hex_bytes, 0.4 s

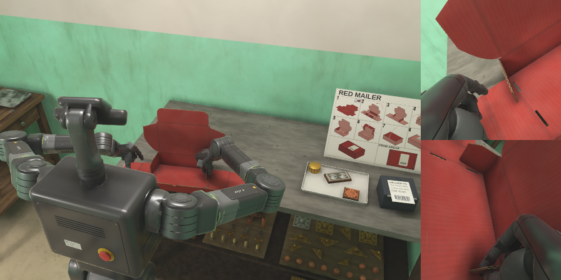R -49 1073 1215, 6 100 8, -70 -1 72, 0, tips 7 31 122, 19 37 120, 7 45 62, -10 43 56, -22 42 50. L -333 1038 1216, 20 98 -5, -28 1 -96, 72, tips 15 13 123, 15 -106 124, 6 -44 74, -9 -41 66, -22 -39 59. Base. Camera 1944, -2 60 80, 100 3 0

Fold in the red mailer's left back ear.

7FF802801800800800FFF80080080080080080080080080080080080080080080081163B882800800800410800800800800800800800800800800800800800800800800800800
